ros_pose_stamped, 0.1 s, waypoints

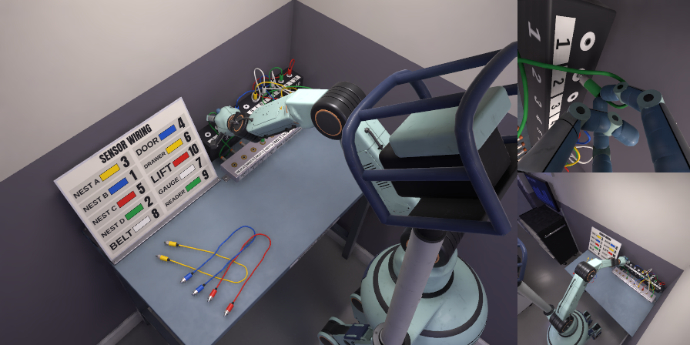R 738 14 132, 80 -19 -57, 55 -15 82, 14, tips 0 28 102, 8 0 142, -7 -1 142. Base. Camera -89 673 1240, 41 -43 -80, -72 -70 0
pose: {position: {x: 0.7375, y: 0.0139, z: 0.1321}, orientation: {x: 0.701, y: 0.543, z: 0.292, w: 0.359}}
gripper: {position: 0.0135}
thumb: {thumb_x: 0.0000, thumb_y: 0.0284, thumb_z: 0.1022}
index: {index_x: 0.0084, index_y: -0.0004, index_z: 0.1419}
middle: {middle_x: -0.0074, middle_y: -0.0007, middle_z: 0.1417}
base: {forward: 0.0000, left: 0.0000, turn_left: 0.000}

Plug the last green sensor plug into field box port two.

pose: {position: {x: 0.7367, y: 0.0144, z: 0.1251}, orientation: {x: 0.701, y: 0.545, z: 0.288, w: 0.359}}
gripper: {position: 0.0128}
index: {index_x: -0.0060, index_y: -0.0015, index_z: 0.1343}
middle: {middle_x: 0.0075, middle_y: -0.0028, middle_z: 0.1332}
base: {forward: -0.0004, left: 0.0002, turn_left: 0.000}
